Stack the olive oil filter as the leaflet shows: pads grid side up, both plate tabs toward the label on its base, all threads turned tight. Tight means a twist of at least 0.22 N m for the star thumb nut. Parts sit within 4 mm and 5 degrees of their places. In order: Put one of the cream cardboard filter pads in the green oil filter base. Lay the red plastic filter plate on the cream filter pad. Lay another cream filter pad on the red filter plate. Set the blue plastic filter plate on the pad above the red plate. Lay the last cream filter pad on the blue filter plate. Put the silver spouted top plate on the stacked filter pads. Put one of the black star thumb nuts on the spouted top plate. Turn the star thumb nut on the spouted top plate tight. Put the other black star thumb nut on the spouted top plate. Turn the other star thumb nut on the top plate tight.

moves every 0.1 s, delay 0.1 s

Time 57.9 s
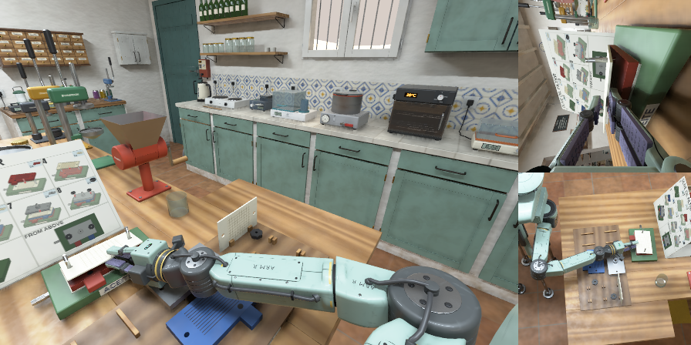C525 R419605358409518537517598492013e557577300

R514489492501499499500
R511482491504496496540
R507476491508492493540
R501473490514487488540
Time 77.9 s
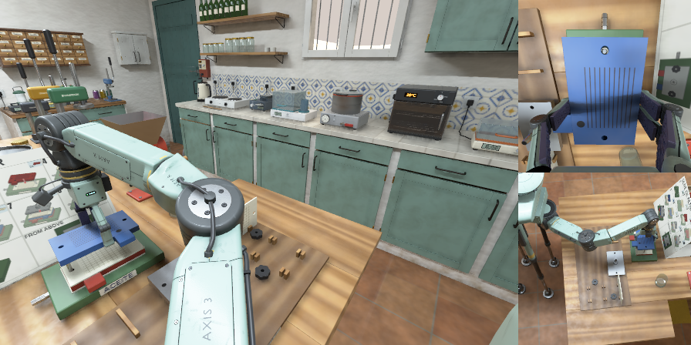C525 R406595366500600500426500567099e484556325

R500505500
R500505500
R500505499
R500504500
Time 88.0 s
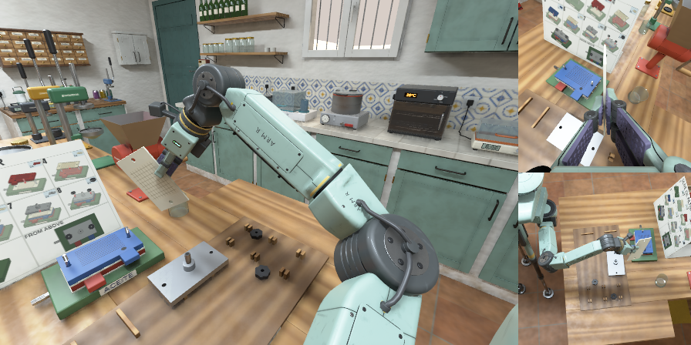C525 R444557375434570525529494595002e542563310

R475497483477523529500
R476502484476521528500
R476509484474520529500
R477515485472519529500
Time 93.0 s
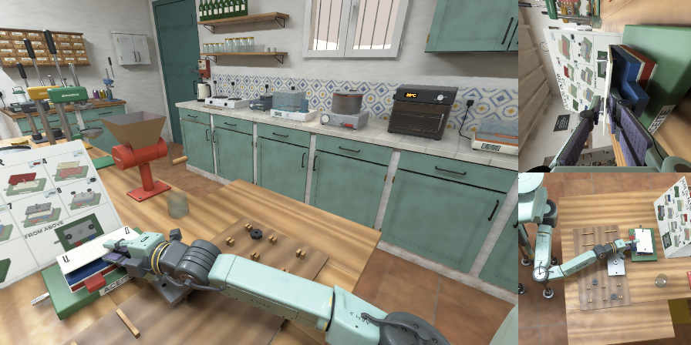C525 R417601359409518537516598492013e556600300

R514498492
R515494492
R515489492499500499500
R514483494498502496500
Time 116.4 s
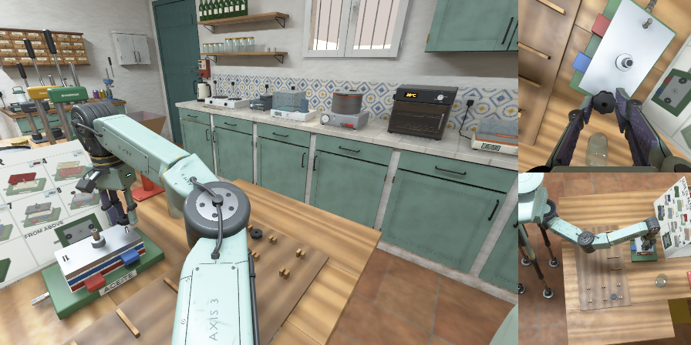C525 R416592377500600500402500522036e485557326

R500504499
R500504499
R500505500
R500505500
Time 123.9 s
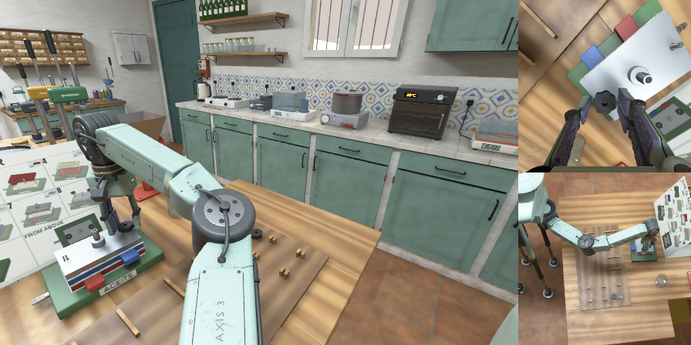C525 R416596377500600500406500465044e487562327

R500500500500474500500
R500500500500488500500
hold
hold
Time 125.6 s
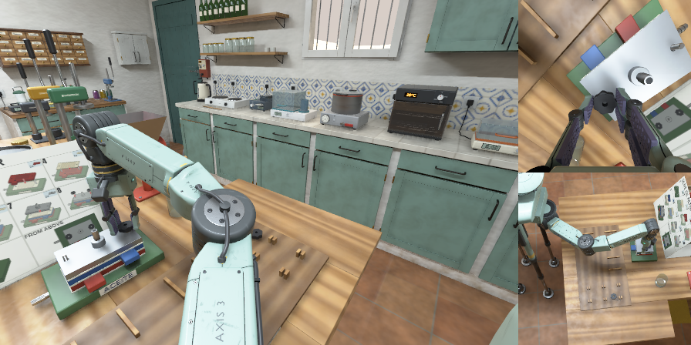C525 R416597377500600500400500505036e487561327

R499500500500558500500
R499500500500558500500
R500500500500558500500
R500500500500559500500
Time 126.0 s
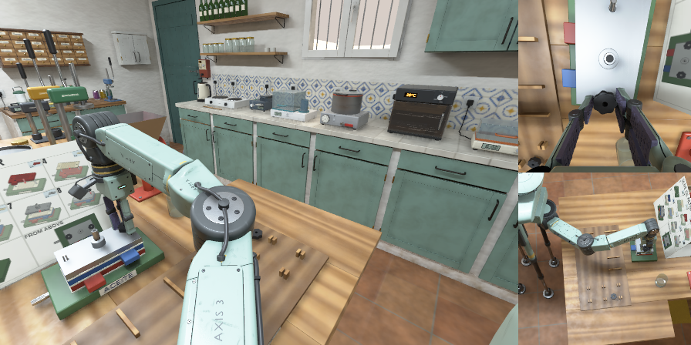C525 R416597377500600500436500577036e487559326

R500500500500558500500
R500500500500558500500
R499500500499559500500
R500500500499559500500
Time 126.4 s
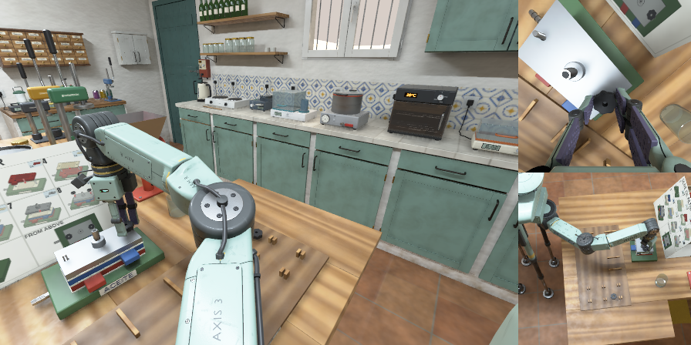C525 R416597377500600500512500599036e487557326

R500500500500559500500
R500500500500559500500
R500500500500558500500
R500500500500558500500
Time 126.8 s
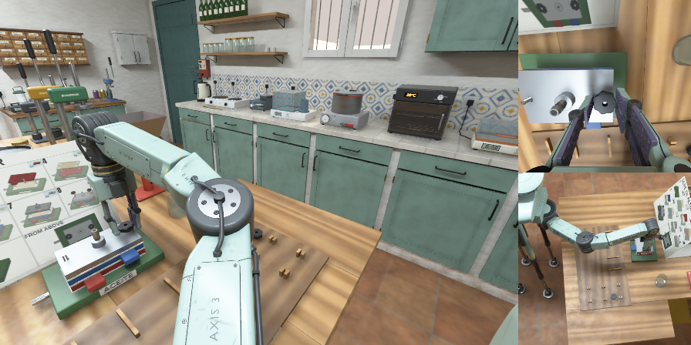C525 R416597377500600500582500558036e487554325

R500500500500558500500
R500500500500559500500
R500500500500559500500e500497499
R500500500500559500500
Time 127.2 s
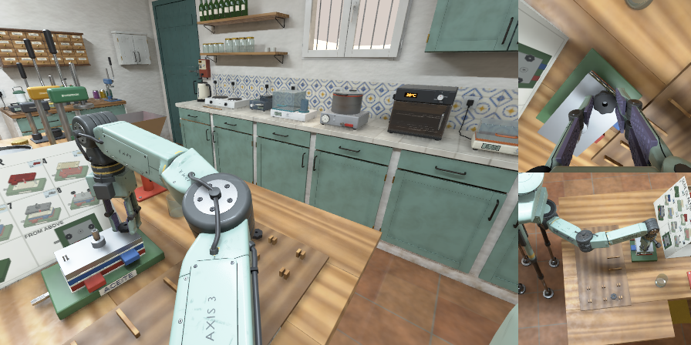C525 R416597377500600500598500479036e487552324

R500500500500558500500
R500500500500559500500
R500500500500559500500
R500500500500553500500
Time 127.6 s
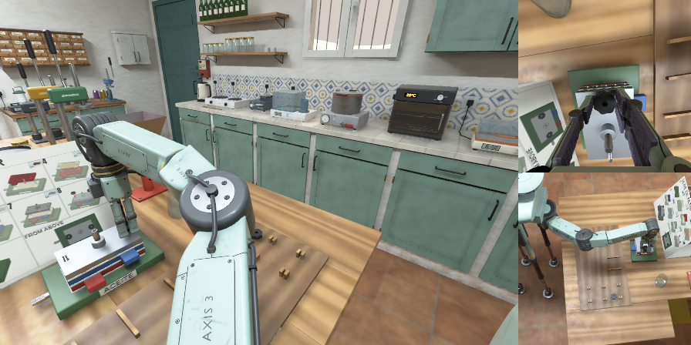C525 R416597377500600500551500414036e487550323

R500500500500541500500
R500500500500527500500
R500500500500513500500
hold
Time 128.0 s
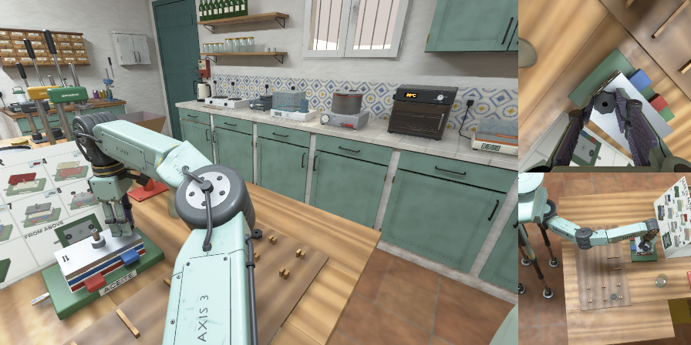C525 R416597377500600500501500400036e486548322

hold
R500500500500500500510
R500500500500500500508
hold
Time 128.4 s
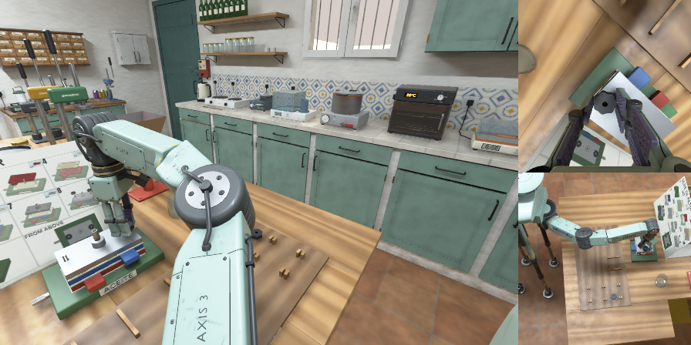C525 R416597377500600500500500400040e486548322

hold
R500500500500498500500
R500500500500488500500
R500500500500476500500
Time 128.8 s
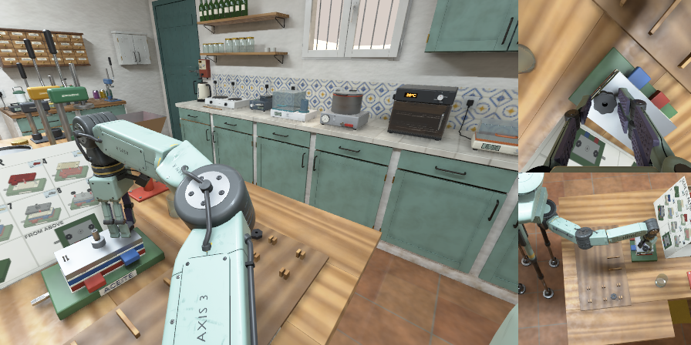C525 R416597377500600500503500400044e486549322

R500500500500460500500
R500500500500449500500
R500500499500444500500
R500501500500442500500
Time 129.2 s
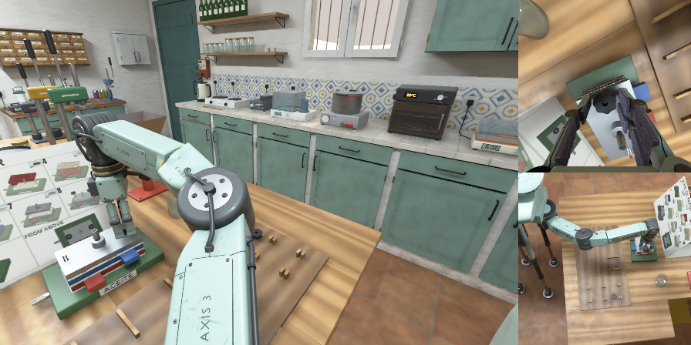C525 R416597377500600500558500419044e487551323

R500500500500442500500
R500500500500441500500
R500500499500441500500
R500500500500441500500
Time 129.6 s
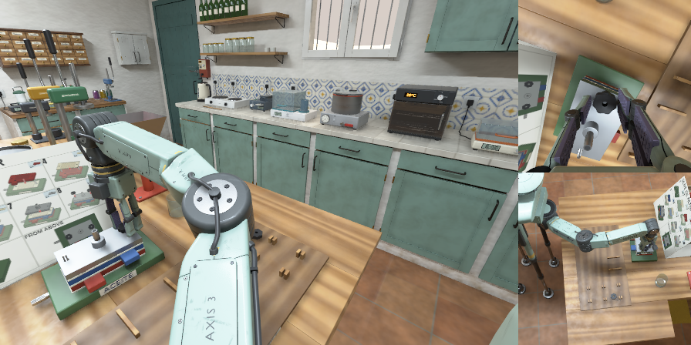C525 R416597377500600500599500488044e487554324

R500501500500442500500
R500500500500441500500
R500500500500442500500
R500500500500442500500
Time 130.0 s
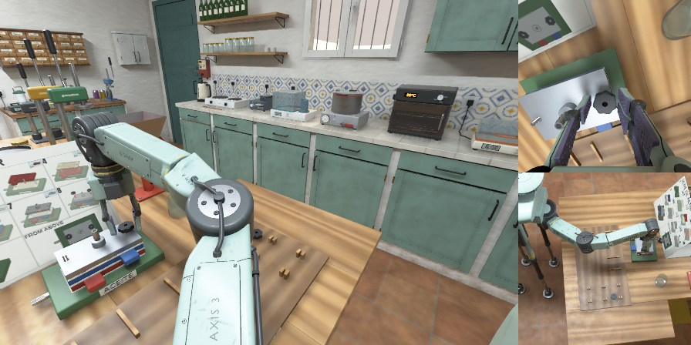C525 R416597377500600500576500565044e487556325

R500501500500441500500
R500500500500441500500
R500499500500441500500
R500500500500442500500
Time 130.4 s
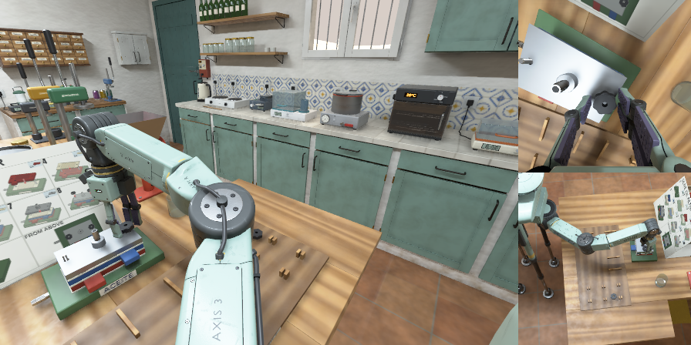C525 R416597377500600500503500600044e487558326

R500500500500442500500
R500501500500441500500
R500500500500442500500
R500500500500442500500
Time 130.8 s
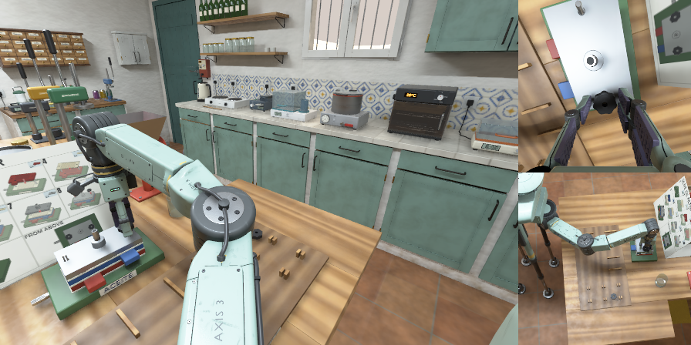C525 R416597377500600500428500569044e487560327

R500500500500443500500
R500500501500442500500
R500500501500441500500
R500500500500443500500
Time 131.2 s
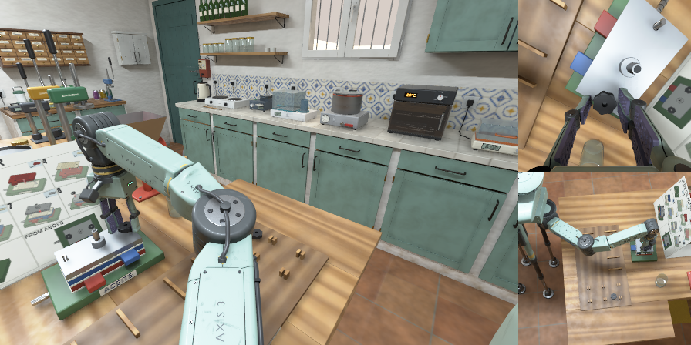C525 R416597377500600500400500495044e487562327

R500500500501454500500
R500500500501466500500
R500500500500482500500
R500500500500493500500
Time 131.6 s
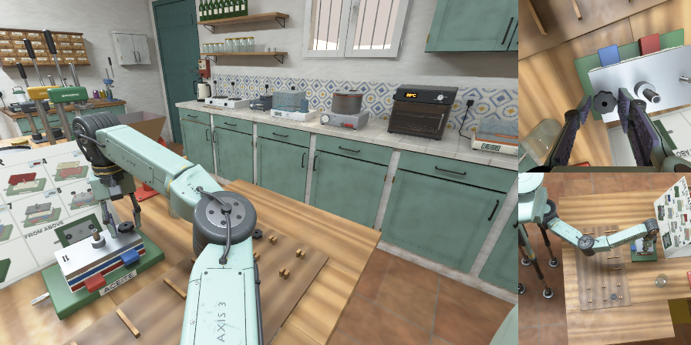C525 R416597377500600500421500439044e487562327

hold
R500500500500500500485
hold
hold
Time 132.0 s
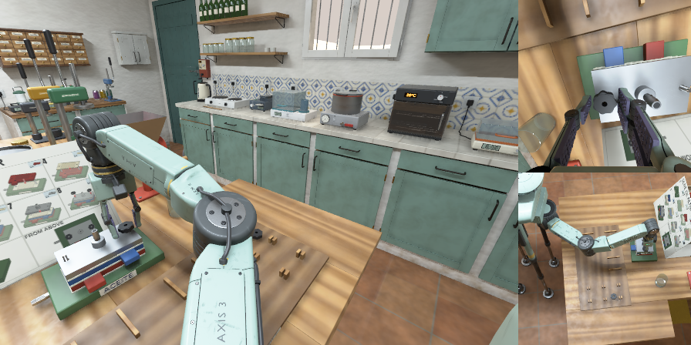C525 R416597377500600500422500437041e487562327

hold
hold
hold
R500500500500502500500
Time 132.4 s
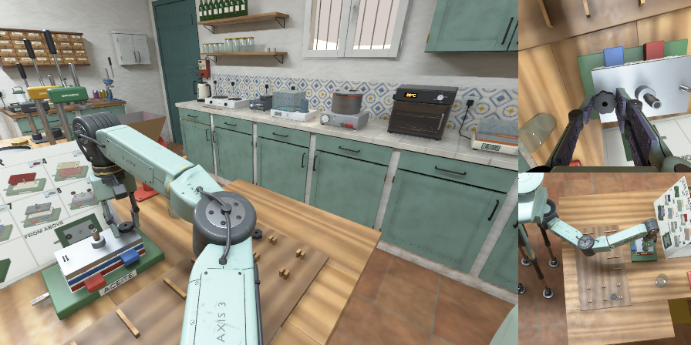C525 R416597377500600500422500437036e487562327

R500500500500512500504
R500500500500524500500
R500500500500539500500
R500500500500551500500
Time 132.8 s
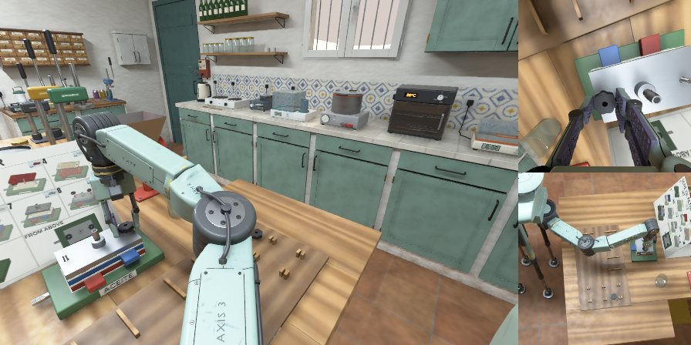C525 R416597377500600500410500456036e487562327

R500500500500557500500
R500500500500558500500
R500500500500560500500
R500500500500560500500
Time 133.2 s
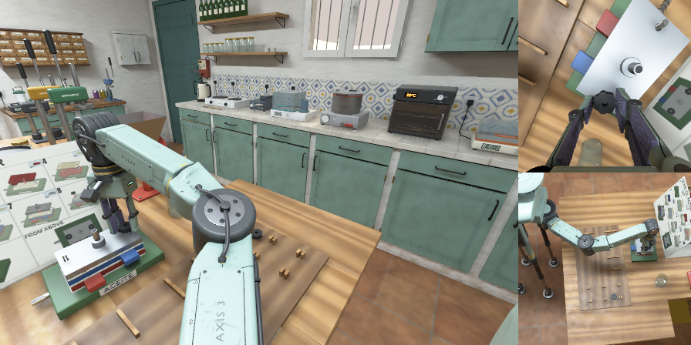C525 R416597377500600500406500534036e487560327

R500500500500558500500
R500500500500558500500
R500500500500558500500
R499500500500558500500
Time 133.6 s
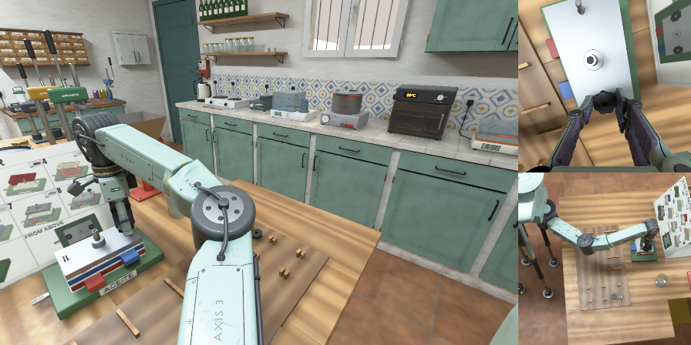C525 R416597377500600500462500592036e487559326

R499500500500559500500
R499500500500558500500
R500500500500558500500
R500500500500559500500
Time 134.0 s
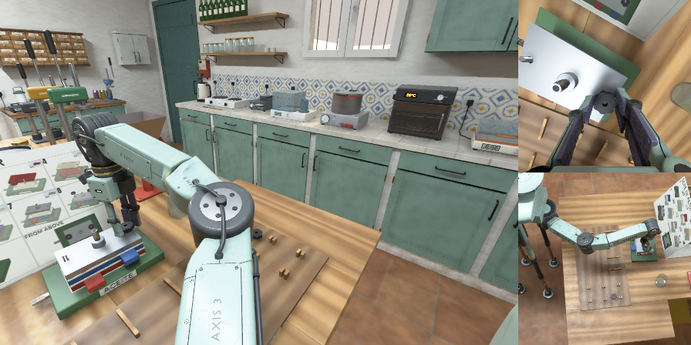C525 R416597377500600500543500590036e487557326

R500500500500557500500
R500500500500558500500
R500500500500558500500
R500500500500558500500
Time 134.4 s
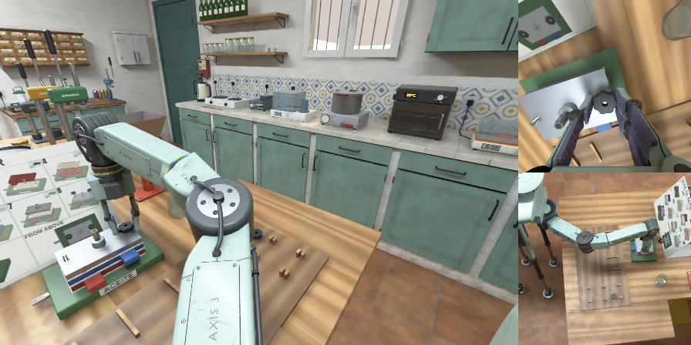C525 R416597377500600500595500530036e487554325

R500500500500558500500
R500500500500558500500
R500500500500559500500
R500500500500558500500
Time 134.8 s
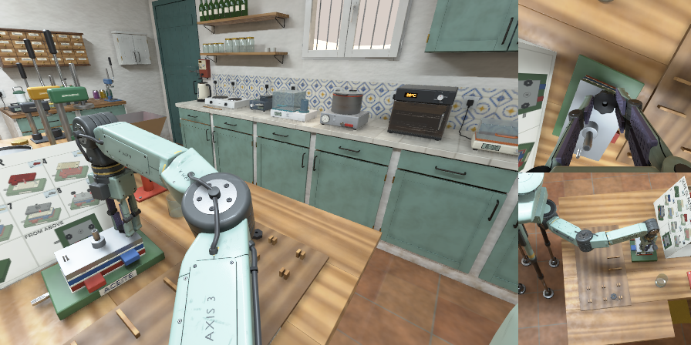C525 R416597377500600500586500450036e487552324

R500500500500558500500
R500500500500556500500
R500500500500546500500
R500500500500534500500
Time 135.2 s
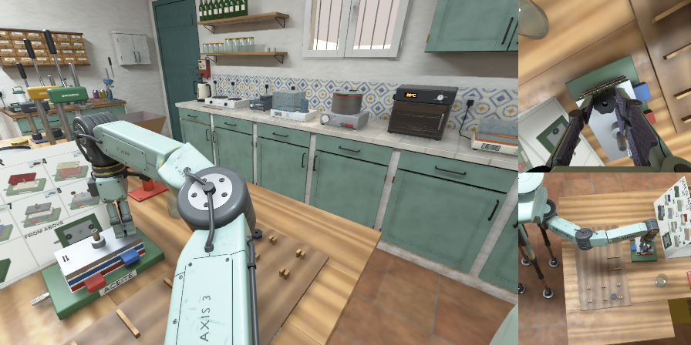C525 R416597377500600500525500403036e487549322

R500500500500520500500
hold
hold
hold
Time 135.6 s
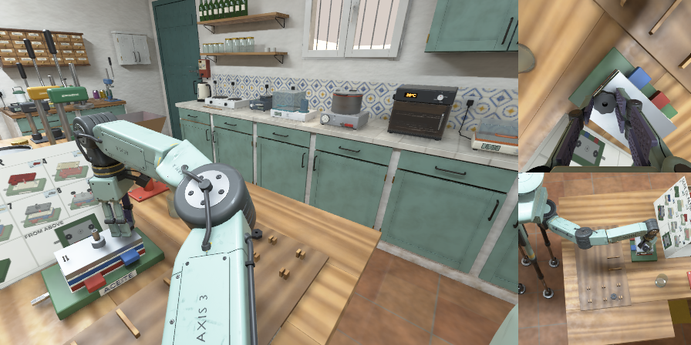C525 R416597377500600500501500400036e486548322

R500500500500500500510
R500500500500500500508
hold
hold
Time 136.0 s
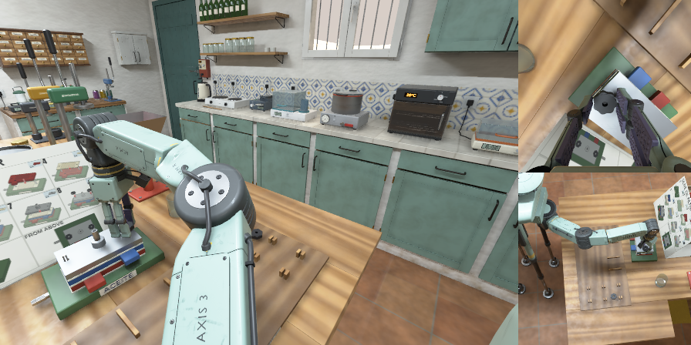C525 R416597377500600500501500400044e487548322

R500500500500494500500
R500500500500483500500
R500500500500468500500
R500500500500453500500
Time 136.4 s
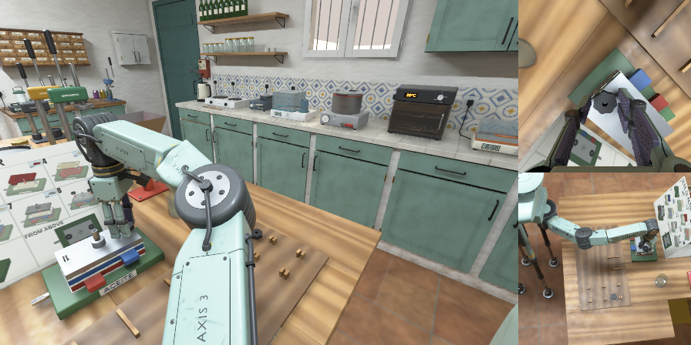C525 R416597377500600500516500401044e487549322

R500500500500445500500
R500500499500442500500
R500501500500442500500
R500500500500442500500
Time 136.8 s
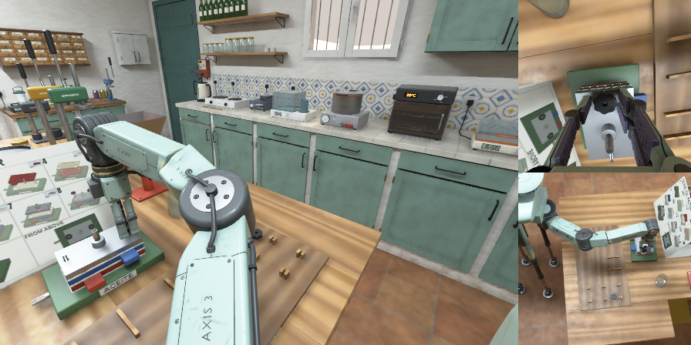C525 R416597377500600500580500441044e487552324

R500500500500442500500
R500500499500442500500
R500500500500441500500
R500501500500441500500
